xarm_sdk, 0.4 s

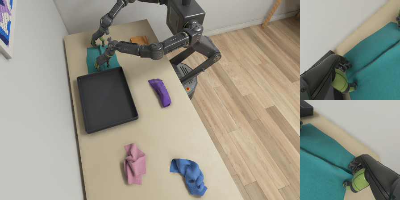R 684 -126 796, 2 6 -100, 100 -8 1, 44, tips 15 17 125, 21 75 125, 4 77 125, -13 74 122, -27 75 109. L 697 104 795, 2 -1 -100, -100 7 -2, 50, tips 14 -14 124, 21 -78 125, 4 -81 125, -12 -76 122, -27 -78 109. Base. Camera 675 1098 1835, -18 -49 -85, -94 33 0
right.set_servo_cartesian([684.0, -126.1, 795.7, 179.2, -3.6, 85.6])
right.set_gripper_position(390)
right.move_thumb(14.9, 17.1, 124.6)
right.move_index(21.0, 75.2, 125.5)
right.move_middle(4.1, 77.2, 125.2)
right.move_ring(-12.8, 73.8, 122.0)
right.move_little(-27.3, 75.5, 109.1)
left.set_servo_cartesian([697.1, 104.2, 795.2, -179.0, -0.6, -93.9])
left.set_gripper_position(445)
left.move_thumb(14.1, -14.1, 124.3)
left.move_index(20.9, -78.2, 125.3)
left.move_middle(4.0, -80.5, 125.2)
left.move_ring(-12.2, -76.4, 121.7)
left.move_little(-27.2, -77.9, 108.9)
base.move(0.0, 0.0, 0.0)

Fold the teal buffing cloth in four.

right.set_servo_cartesian([684.1, -126.2, 789.7, 179.2, -3.5, 85.7])
right.set_gripper_position(173)
right.move_thumb(16.0, 34.1, 121.8)
right.move_index(21.0, 67.1, 124.3)
right.move_middle(4.1, 71.4, 125.0)
right.move_ring(-12.7, 68.7, 121.9)
right.move_little(-27.3, 70.6, 109.1)
left.set_servo_cartesian([697.8, 104.8, 789.4, -178.8, -0.5, -93.9])
left.set_gripper_position(192)
left.move_thumb(15.6, -32.9, 121.9)
left.move_index(20.9, -68.7, 123.8)
left.move_middle(4.0, -74.2, 124.5)
left.move_ring(-12.2, -70.4, 121.7)
left.move_little(-27.2, -72.7, 108.9)
base.move(-0.2, 0.0, 0.0)
